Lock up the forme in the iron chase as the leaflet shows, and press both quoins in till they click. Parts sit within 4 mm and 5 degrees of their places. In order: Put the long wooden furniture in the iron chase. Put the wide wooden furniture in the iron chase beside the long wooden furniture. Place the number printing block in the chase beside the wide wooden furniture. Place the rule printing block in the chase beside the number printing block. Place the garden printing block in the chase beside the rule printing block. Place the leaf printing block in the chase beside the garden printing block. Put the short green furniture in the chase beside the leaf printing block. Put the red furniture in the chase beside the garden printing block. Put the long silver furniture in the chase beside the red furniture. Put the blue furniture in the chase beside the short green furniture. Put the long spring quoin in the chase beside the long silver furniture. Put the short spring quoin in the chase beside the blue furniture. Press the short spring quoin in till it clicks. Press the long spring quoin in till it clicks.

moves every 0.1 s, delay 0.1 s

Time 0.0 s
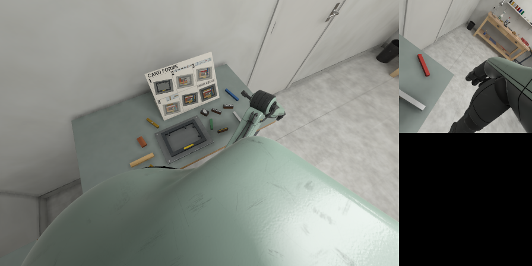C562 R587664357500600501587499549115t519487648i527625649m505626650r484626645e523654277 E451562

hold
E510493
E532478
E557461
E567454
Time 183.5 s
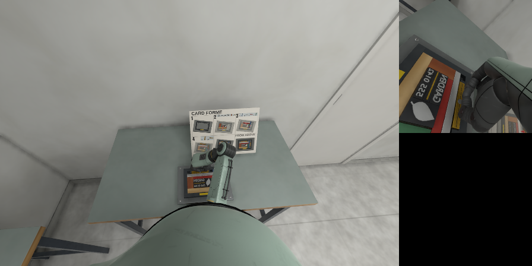C550 R508707353502600508401500515000t522549628i526561629m508554576r486552567e517664267 E510550

R501493500
R501498500
hold
hold
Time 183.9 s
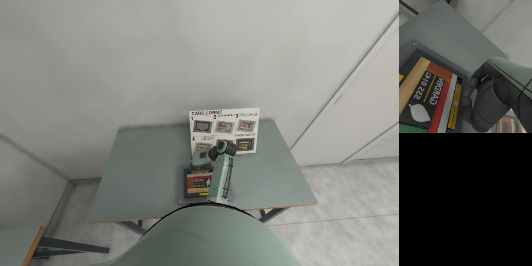C550 R508704353502600508401500514000t522549628i526561629m508554576r486552567e517664268 E510550

R499496500t503513493
R500492500t502502506i498500508m500499503r500499503
R500489500t500471521i494534522m500500507r500499506
R501487500500501500500t499444519i494560518m500499512r501496509
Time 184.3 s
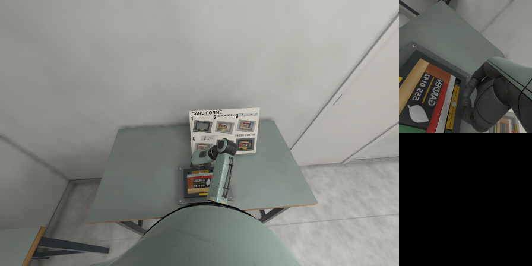C550 R508702353502600508401501515000t522548632i525562635m508553578r486551569e517664268 E510550

R502478499504502501500t498443511i496555509r500498509
R506470497509503501500t499464500m499500506
R515473493512505500500t499485497i500511497m499500503r500500504
R526481490513508500500t499495499
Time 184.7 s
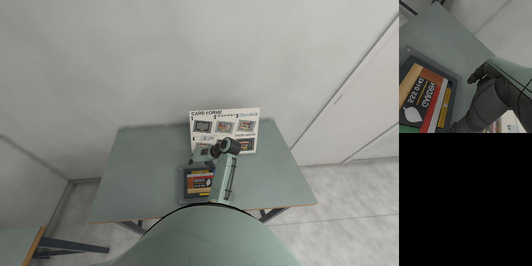C550 R510691352501598518402498518078t520490648i520621650m508553588r486548579e517664266 E510550

R535488488513510500500i500503499
R541493487511511500500
R545495487508513500500
R547496488504514499500
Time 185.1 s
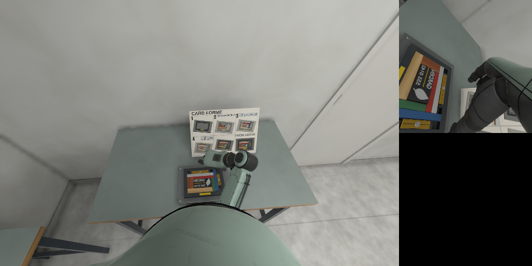C550 R526686348505594534406493533083t519487647i519625648m507553590r487548580e517667255 E510550

R547499488502514498500
R546501488501513498500
R542504488501512498500
R537507490502509497500
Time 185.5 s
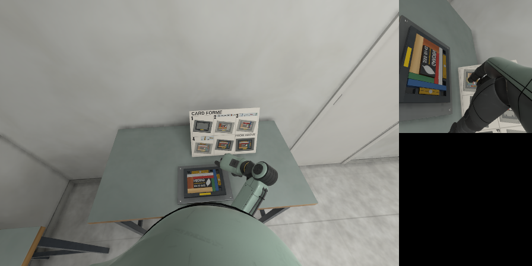C550 R547685343513592536414492550083t519487647i519625648m507553590r487548580e518667251 E510550

R529505492502506497500
R520501495501504498500
R510500497
R503500499
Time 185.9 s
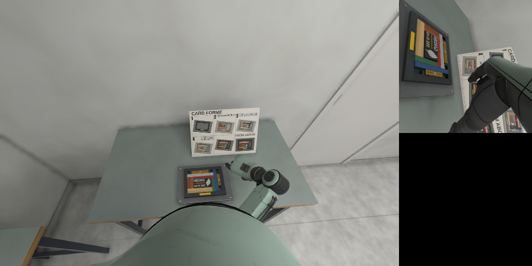C550 R558686340518591537418493557083t519487647i519625648m507553590r487548580e519667250 E510550

hold
hold
hold
hold
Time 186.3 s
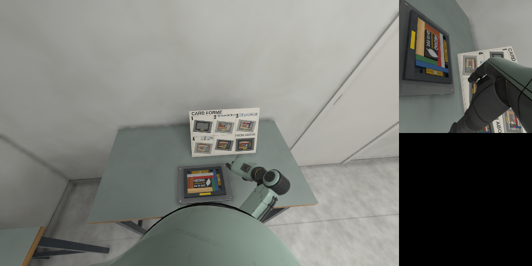C550 R558686340519591537418493557083t519487647i519625648m507553590r487548580e519667250 E510550

hold
hold
hold
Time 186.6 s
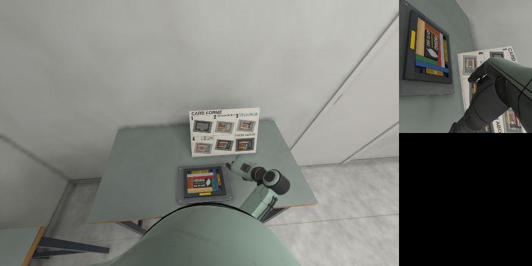C550 R558686340519591537418493557083t519487647i519625648m507553590r487548580e519667250 E510550

hold
hold
hold
hold
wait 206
done
